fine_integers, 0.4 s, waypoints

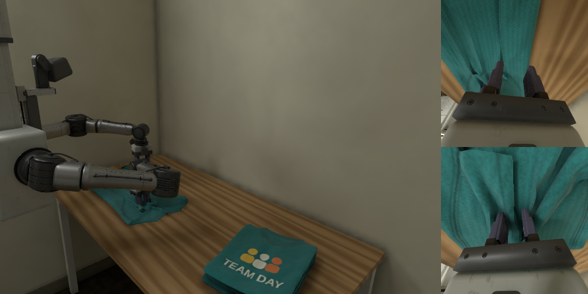R 468 -149 21, 7 0 -100, 100 -1 7, 28. L 612 22 132, 0 0 -100, 94 -34 0, 40. Base. Camera -346 -1194 690, 77 57 -29, 60 -80 3
46811,-14859,2111,22028,21718,763,2796,61243,2225,13205,-25730,-18006,-7,3971,0,0,0

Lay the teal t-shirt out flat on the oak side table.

46251,-14778,2111,22024,21720,781,1796,61328,2273,13201,-25730,-18006,-9,3970,2,4,-9
